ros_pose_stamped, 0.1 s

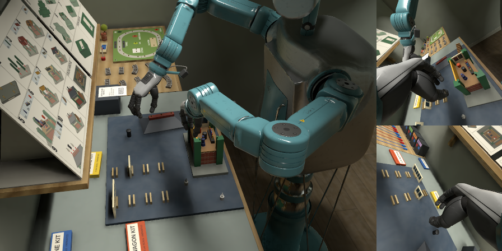R 548 -87 172, 5 2 -100, 87 48 5, 34, tips 15 23 125, 21 72 126, 4 72 126. L 411 69 197, -2 -8 -100, -28 96 -7, 24, tips 15 -27 124, 21 -67 126, 4 -67 126. Base. Camera 562 1007 915, -12 -80 -60, -99 15 -1
right_pose: {position: {x: 0.5479, y: -0.0869, z: 0.1716}, orientation: {x: 0.508, y: 0.861, z: 0.022, w: 0.014}}
right_gripper: {position: 0.0339}
right_thumb: {thumb_x: 0.0147, thumb_y: 0.0229, thumb_z: 0.1247}
right_index: {index_x: 0.0213, index_y: 0.0717, index_z: 0.1258}
right_middle: {middle_x: 0.0044, middle_y: 0.0719, middle_z: 0.1257}
left_pose: {position: {x: 0.4114, y: 0.0685, z: 0.1971}, orientation: {x: 0.139, y: -0.989, z: 0.037, w: 0.016}}
left_gripper: {position: 0.0243}
left_thumb: {thumb_x: 0.0149, thumb_y: -0.0273, thumb_z: 0.1244}
left_index: {index_x: 0.0209, index_y: -0.0666, index_z: 0.1258}
left_middle: {middle_x: 0.0035, middle_y: -0.0667, middle_z: 0.1257}
base: {forward: 0.0000, left: 0.0000, turn_left: 0.000}

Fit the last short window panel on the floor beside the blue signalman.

right_pose: {position: {x: 0.5704, y: -0.0479, z: 0.1501}, orientation: {x: 0.577, y: 0.816, z: 0.025, w: 0.019}}
right_gripper: {position: 0.0304}
right_thumb: {thumb_x: 0.0157, thumb_y: 0.0263, thumb_z: 0.1237}
right_index: {index_x: 0.0213, index_y: 0.0675, index_z: 0.1252}
right_middle: {middle_x: 0.0044, middle_y: 0.0693, middle_z: 0.1247}
left_pose: {position: {x: 0.4309, y: 0.1210, z: 0.1966}, orientation: {x: 0.183, y: -0.983, z: 0.031, w: 0.006}}
left_gripper: {position: 0.0245}
left_thumb: {thumb_x: 0.0151, thumb_y: -0.0271, thumb_z: 0.1244}
left_middle: {middle_x: 0.0036, middle_y: -0.0668, middle_z: 0.1257}
base: {forward: -0.0001, left: 0.0000, turn_left: 0.000}
